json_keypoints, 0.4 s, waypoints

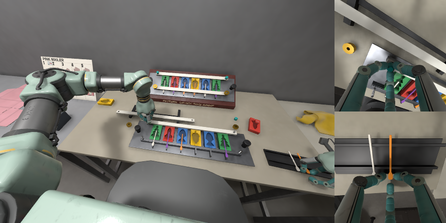R 328 -554 25, 0 0 -100, -56 -83 0, 21, tips 0 -19 147, 16 9 147, -16 9 147. L 477 182 56, 0 0 -100, 86 -51 0, 13, tips 0 15 146, 12 -7 146, -12 -7 146. Base. Camera 104 11 541, 68 11 -73, 16 -99 0
{"right": {"points": [328.1, -554.4, 145.4, 339.6, -537.3, 25.4, 316.6, -571.0, 25.4], "thumb": [0.0, -18.7, 146.6], "index": [15.7, 9.1, 146.9], "middle": [-15.8, 9.3, 146.7]}, "left": {"points": [476.6, 181.7, 175.6, 490.7, 173.4, 55.6, 462.4, 190.2, 55.7], "thumb": [0.0, 15.5, 146.2], "index": [12.1, -7.1, 146.4], "middle": [-12.0, -7.0, 146.3]}, "base": [0.0, 0.0, 0.000]}

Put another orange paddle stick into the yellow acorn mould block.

{"right": {"points": [327.8, -554.5, 145.5, 339.5, -537.3, 25.5, 316.2, -571.4, 25.5], "thumb": [0.0, -18.9, 146.6], "index": [16.0, 9.4, 147.0], "middle": [-16.2, 9.7, 147.0]}, "left": {"points": [476.5, 181.7, 179.8, 485.2, 176.7, 59.8, 467.7, 187.0, 59.8], "thumb": [0.0, 11.0, 144.8], "index": [7.6, -4.1, 143.8], "middle": [-8.5, -3.0, 144.7]}}
